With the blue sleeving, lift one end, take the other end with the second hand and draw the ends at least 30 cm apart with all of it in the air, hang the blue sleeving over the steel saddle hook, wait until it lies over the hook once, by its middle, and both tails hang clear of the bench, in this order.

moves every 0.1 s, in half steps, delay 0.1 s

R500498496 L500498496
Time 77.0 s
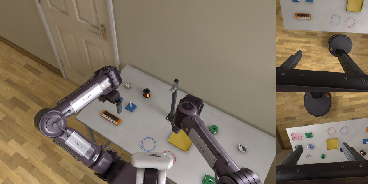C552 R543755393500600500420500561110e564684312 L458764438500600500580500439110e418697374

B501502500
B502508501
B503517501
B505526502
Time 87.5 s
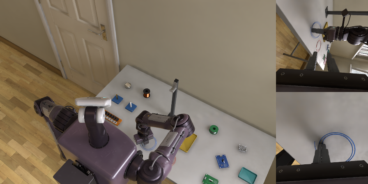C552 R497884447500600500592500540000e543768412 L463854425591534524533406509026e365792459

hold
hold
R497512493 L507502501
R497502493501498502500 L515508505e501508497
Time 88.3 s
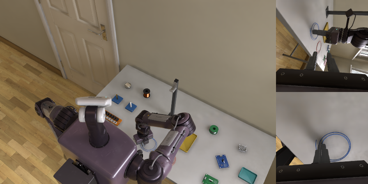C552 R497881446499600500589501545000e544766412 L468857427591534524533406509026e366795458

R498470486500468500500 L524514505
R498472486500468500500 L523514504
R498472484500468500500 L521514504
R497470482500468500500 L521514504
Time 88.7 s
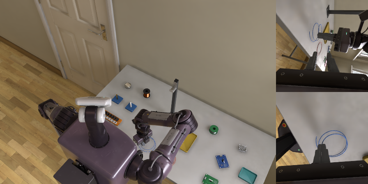C552 R496874444499600500576501565000e545759411 L473860428591534524533406509026e369798459

R496470480500472500500 L522514506
R496472480500478500500 L521514504
R497476482500484500500 L517512504
R498482484500492500500 L514508503
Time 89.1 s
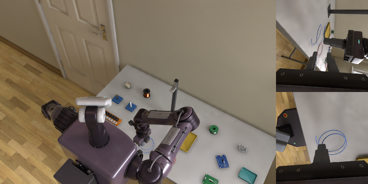C552 R495868440499600500561501579000e546753411 L478863430591534524533406509026e372801459

R499486487500496500500 L511504500
R498492490 L506504500
hold
R499498498
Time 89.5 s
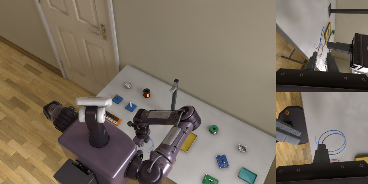C552 R495865438499600500557501582000e547750410 L480865431591534524533406509026e374802459

hold
hold
L500512500
L499524503
L499526503
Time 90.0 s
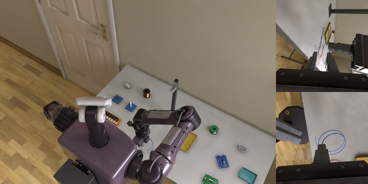C552 R495865438500600500557501582000e547750410 L480866431591534524533406509026e374802459

L497524503
L498514501
hold
hold
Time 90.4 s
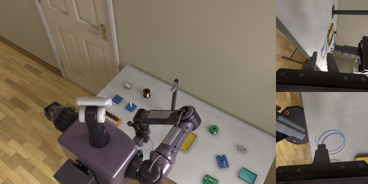C552 R495865438499600500557501582000e547750410 L480871432591534524533406509026e375804458

L512506502500500500494
L524512505
L535514507e529514508
L538516508
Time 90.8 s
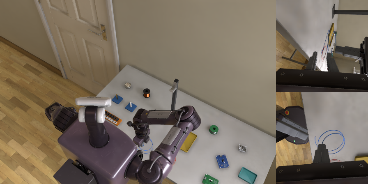C552 R494865438500600500557501582000e547750410 L482872433591534524533406509026e377805458

L535514507
L528510506
L521508504
L516504502
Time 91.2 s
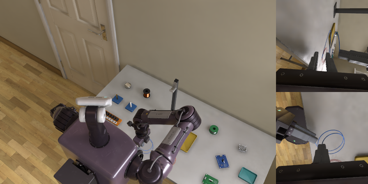C552 R495865438499600499557501582000e547750410 L490876435591534524533406509020e382808458

L509502501
hold
hold
L499498498500500500480
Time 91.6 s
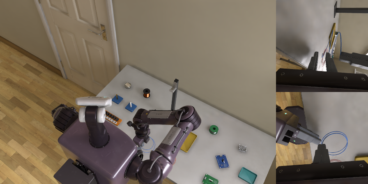C552 R495865438499600500557501582000e547750410 L492876436591534524533406509020e384809458

hold
hold
L501500497
hold
hold
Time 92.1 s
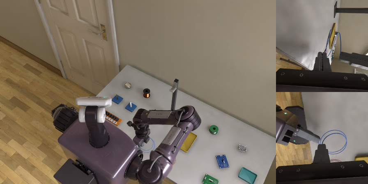C552 R495865438499600500557501582000e547750410 L492876436591534524533406509000e384809458

hold
hold
hold
hold
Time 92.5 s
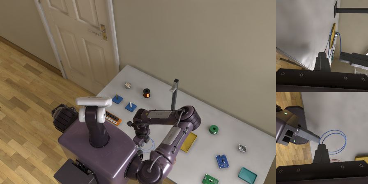C552 R495865438499600500557501582000e547750410 L492876436591534524533406509000e384809458

hold
R501496497 L499496498
R509484501 L502480506
R517468504 L504462516
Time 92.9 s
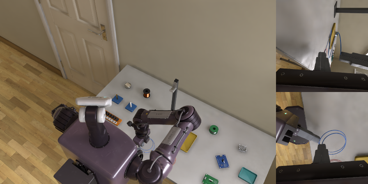C552 R495864438499600500557501582000e547750410 L492876436591534524533406509000e384809458

R532452504502500499500 L501444528
R548440500505500496500e528448467 L494432539e471446536
R562434494511502489500e529438460 L486424551
R575432487519502483500 L480422556
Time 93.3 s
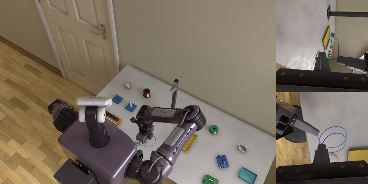C552 R501855439501600501557498582000e552742405 L492865442591534524533406509000e379801463

R581436482525502481500 L472426559
R586440478524502479500 L469428562
R587442475522502480500 L466430564
R587444475520502481500 L463434563
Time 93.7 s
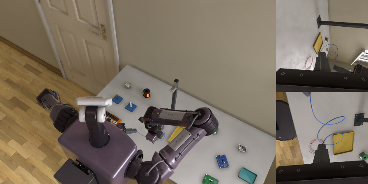C552 R519841436514597518557477579000e560730392 L486848456591534524533406509000e367783467

R588446473521502483500e543482405 L463438563503502501500
R590446472521502483500e547506394 L463440563
R592448471520502481500e551528382 L463438563
R592448471522502480500e539532374 L464438565502500499500
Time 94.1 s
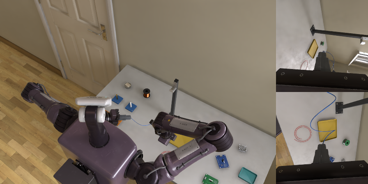C552 R538828430527590533554457573000e569726370 L477835471591535524534406508000e355765462

R590448472522502480500e529546365 L464438565504502500500
R587446475524502479500e517566357 L463436567504502500500
R589444481526502479500e500582353 L465434568505502502500
R585442487528502478500e481596354 L473432565507502501500
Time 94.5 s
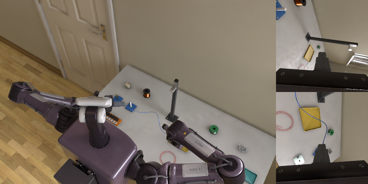C552 R558817425540579547546438563000e576737340 L469821485591534524534406506000e347752452

R575442493527502476500 L484432561507502501500
R565442501529502475500 L493434557507502501500
R547444515530500477500 L503438550
R535446522528500478500 L513440542504502500500
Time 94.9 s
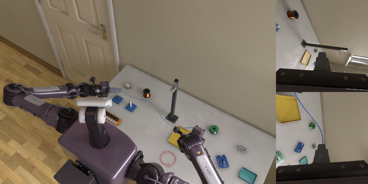C552 R575804424553559561535419548000e569755312 L465806499591535524535407500000e344748446

R531446528521500483500 L520440539507502501500
R530448531511498491500 L521442541507502501500
R526456531506498498500 L521452537
R520466528 L519462531503500501500
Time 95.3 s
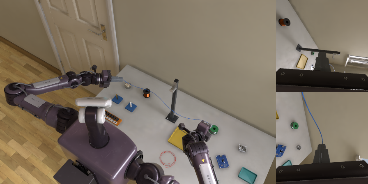C552 R583793430559543568524410535000e566758307 L469793509591534524536407496000e346750449

R515478520 L514474523
R509488511 L510484513
R503492503 L504492505
hold
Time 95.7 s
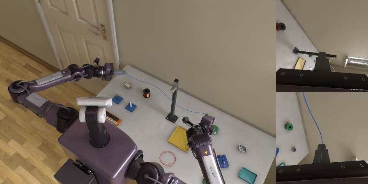C552 R587788435559542569525409535000e569754312 L473788515591535524537407495000e348752453

R499498498
hold
hold
hold
R497500497 L497500499
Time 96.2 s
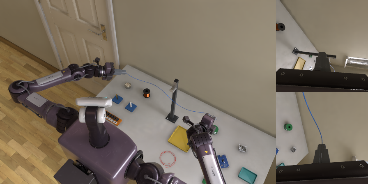C552 R587788435559542569524409534000e569754312 L473788515591535524537407495000e348753454

R497500497
hold
hold
R506500508 L506500508
R515502520 L515500520
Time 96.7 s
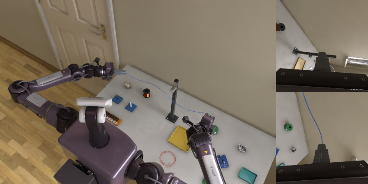C552 R587788435559542569524409534000e569754312 L473788515591535524537407495000e348752453

R524504533 L524504533
R530504542500498500500 L530506542
R532506547 L532506547
R535508548503498503500 L533506549
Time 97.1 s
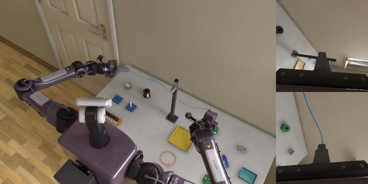C552 R592789442559542569524409535000e573751319 L478789522591535524537407495000e353756460

R531516544508494514500 L531516544
R525528535512490523500 L525528535
R515540520512488523500 L517546519
R504548505511488521500 L506558504
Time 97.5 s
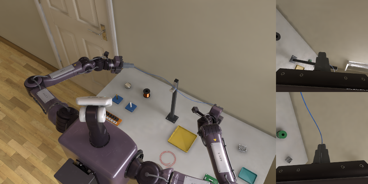C552 R599793453551544573532411532000e575749325 L485793533591535524537407495000e361761469

R497554497511490521500 L503568497e515516511
R493554499510490520500 L505574491e519514514
R493560503510490520500 L513582488497498499500e523526514
R489566505511490521500 L520590485495498498500e528532516
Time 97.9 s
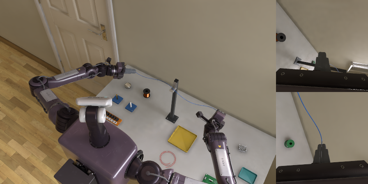C552 R599805454538545581543414528000e574753323 L487808533591535524537407495000e364765471

R485566506512488523500 L525592481493498499500e533536517
R481566508514488523500 L529586475493498499500
R478564509514490523500 L533584469493496499500
R472562511512490523500 L538580465492496497500
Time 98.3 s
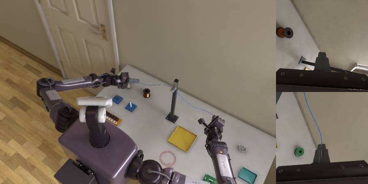C552 R596820456524543587555420525000e576756327 L492828529591535523536407500000e370772474

R469560513512488523500 L542574461492496497500
R467558514512488523500 L548572459495496498500
R466556516512488523500 L555566454496498500500
R463554520512488523500 L558558450496498500500
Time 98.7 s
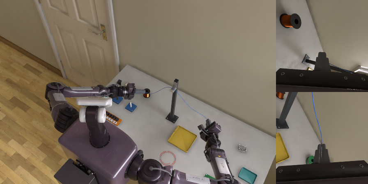C552 R590833459509538592567429523000e577761335 L502845521591534524534406506000e379783475

R457550522512490523500 L563548448e557542502
R453544523512490523500 L567538447e559538502
R456538525511490521500 L566526449e558536498
R460534523510490520500 L559520454e552532494
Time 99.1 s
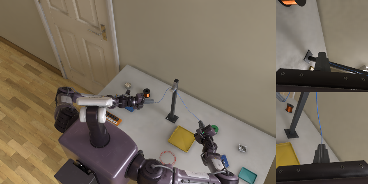C552 R581845465494530595577440523000e578770345 L516857510591534524533406508000e390793475

R465526521509492516500 L549514461e543524495
R472520516507494512500 L537510470
R479512511506496508500 L526504479
R486506508503498507500 L516502487
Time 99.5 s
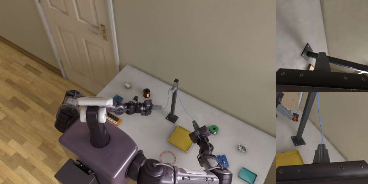C552 R574852469485522596582449525000e575778353 L528860502591534524533406508000e399798474

R493502503 L506500493
hold
L497498499
hold
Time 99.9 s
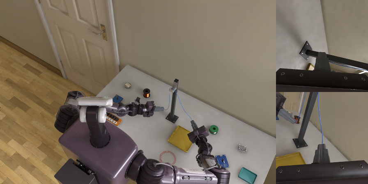C552 R572853470483521596584452525000e575781354 L530861500591535524534406508000e401800474

hold
hold
hold
R498496501 L497496499
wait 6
R497498499500500500540 L497498499500500500540
R497498499500500500540 L497498499500500500540
R497498499500500500540 L498498501500500500540
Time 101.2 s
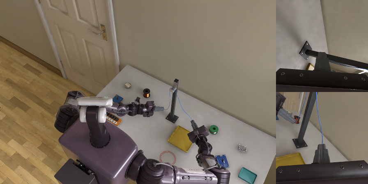C552 R572852471483521596584452525000e575780354 L530861500591535524534406508000e401799474

R497498499502500499540 L498498501500500500540
R497498499502500499536 L499498498500500500538
hold
hold
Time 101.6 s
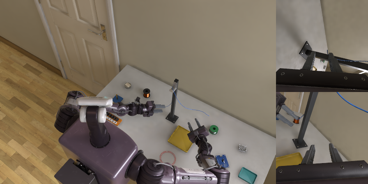C552 R572852471483520597584451525045e575781354 L530861500591535524534406509044e401799474

hold
hold
Re496510491
Re494520479
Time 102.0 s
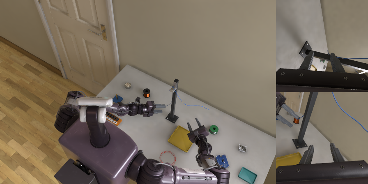C552 R572852471483520597584451525046e575781354 L530861500591535524534406509046e401799474

Re491524473
Re490524476
Re489524479
Re488524481
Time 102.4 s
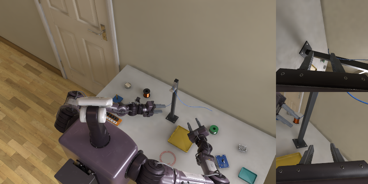C552 R572852471483520597584451525046e573785349 L530861500591535524534406508046e401799474

Re486526482
Re484528483
Re485526485
Re484526487
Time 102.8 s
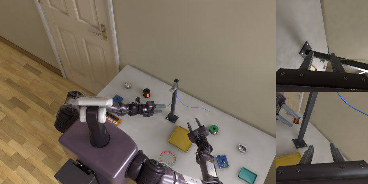C552 R572852471483520597584451524046e570791344 L530861500591535524534406508046e401799474

Re482526488
Re481528491
Re481528491
Re480530493
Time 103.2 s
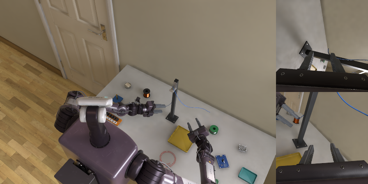C552 R572852471483520597584451525046e566796340 L530861500591535524534406508046e401799474

Re478528494
R503492490498500494500e487514488 L489488500
R511484478496502491500 L476474504
R521476461495506483500 L458458504
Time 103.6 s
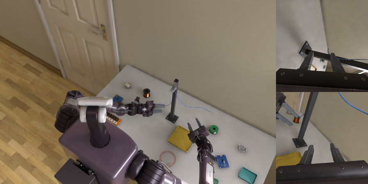C552 R573852469484521596583449525046e563801337 L529859500590535524534406509046e400799474

R526472446493506477500 L442446502
R522474428492508475500 L428446493
R517480415491508473500 L416456480e425452496
R504486405492508475500 L411466467
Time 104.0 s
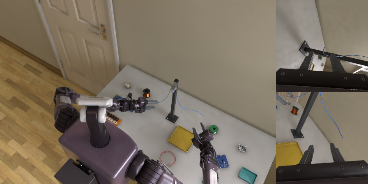C552 R578847456494529596574438524046e566792326 L515849500590535524534406509046e387791475

R495490403495506478500 L412474458
R486496402494504481500 L413484451
R481498402495504483500 L415490446
R477500408497504486500 L422494446
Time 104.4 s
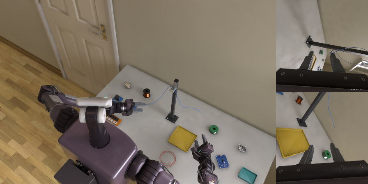C552 R577845435503534594564427525046e567775312 L496844490590535524534406509046e370781470

R477500418498504490500 L431496448
R481500437499504492500 L447498459
R485500452500502494500 L462500470
R489500463498502496500 L470500475
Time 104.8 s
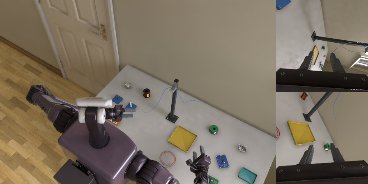C552 R572845418508536593559423524046e567761308 L482843480590535524534406509046e360774465

R490500471e505480507 L477498481e495494493
R491500478499500498500e508484514 L481500486e494490496
R490500487e507490512 L490498491e500494500
Re502500504
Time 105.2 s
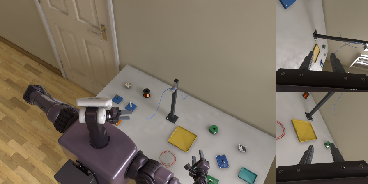C552 R571845413509536593558422525046e568756309 L478843477590535524534406509046e357771463

hold
hold
hold
hold
